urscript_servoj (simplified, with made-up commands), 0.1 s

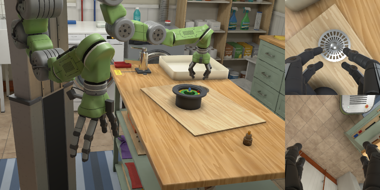R joints 26 -41 96 63 106 163 -9, 392 -362 219, 0 0 -100, 0 100 0, 126, tips 18 -74 147, 18 74 147, -18 74 147, -18 -74 147. L joints 56 20 48 25 139 100 -72, 369 681 104, -7 25 -97, 97 24 -1, 42, tips 18 29 147, 18 -29 147, -18 -29 147, -18 29 147. Torso joints 828. Base. Camera 839 -1021 696, -40 83 -39, 89 45 5
right: servoj([0.4458, -0.7089, 1.6797, 1.0976, 1.8495, 2.8470, -0.1621])
right: rq_move(0)
right: set_thumb([0.018, -0.074, 0.147])
right: set_index([0.018, 0.074, 0.147])
right: set_middle([-0.018, 0.074, 0.147])
right: set_ring([-0.018, -0.074, 0.147])
left: servoj([0.9769, 0.3414, 0.8319, 0.4283, 2.4239, 1.7373, -1.2652])
left: rq_move(169)
left: set_thumb([0.018, 0.029, 0.147])
left: set_index([0.018, -0.029, 0.147])
left: set_middle([-0.018, -0.029, 0.147])
left: set_ring([-0.018, 0.029, 0.147])
set_torso([0.828])
set_base([0.000, 0.000, 0.0000])

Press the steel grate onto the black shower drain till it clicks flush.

right: servoj([0.4471, -0.7071, 1.6781, 1.0969, 1.8498, 2.8458, -0.1626])
left: servoj([1.0299, 0.5231, 0.5993, 0.3516, 2.5683, 1.5140, -1.3959])
left: rq_move(170)
set_base([0.000, 0.000, 0.0002])
